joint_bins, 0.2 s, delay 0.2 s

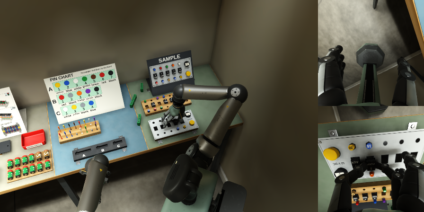R joints 29 129 -36 127 -65 27 72, 285 -518 915, 3 3 -100, 77 64 4, 14, tips 0 -17 144, 23 78 145, 0 15 146, -23 78 145. L joints 128 12 -112 102 -70 33 -92, 484 22 947, 0 0 -100, 0 -100 0, 126, tips 0 76 145, 23 -74 147, 0 -74 147, -23 -74 147. Torso joints 594. Base. Camera 4 425 2385, 23 -55 -80, -92 -38 0

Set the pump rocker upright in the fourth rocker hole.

128 126 125 129 130 124 128 0 128 128 128 128 128 128 128 128 128 128 128 128 128 128 128 128 128 128 128 255 128 128 128 128 128 128 128 128 128 128 128 128 128 128 128 128
